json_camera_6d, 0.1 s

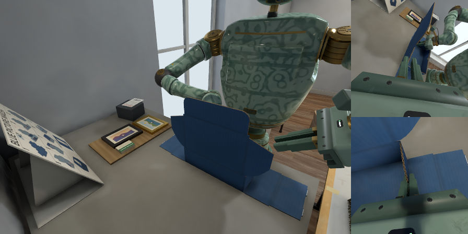R 77 130 699, -33 94 1, -77 -28 57, 2. L 235 59 382, -59 28 76, 47 -64 61, 9. Base. Camera 474, -5 -88 -48
{"right": {"position": [0.077, 0.130, 0.699], "rotation": [-0.546, -0.180, -0.818, -0.769, -0.281, 0.574], "gripper": 0.002}, "left": {"position": [0.235, 0.059, 0.382], "rotation": [-0.652, -0.718, -0.244, 0.474, -0.637, 0.609], "gripper": 0.009}, "base": [0.000, 0.000, 0.000]}

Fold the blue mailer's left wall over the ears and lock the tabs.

{"right": {"position": [0.077, 0.133, 0.701], "rotation": [-0.534, -0.191, -0.824, -0.767, -0.300, 0.567], "gripper": 0.000}, "left": {"position": [0.251, 0.070, 0.376], "rotation": [-0.717, -0.614, -0.331, 0.373, -0.738, 0.562], "gripper": 0.010}, "base": [0.000, 0.000, 0.000]}
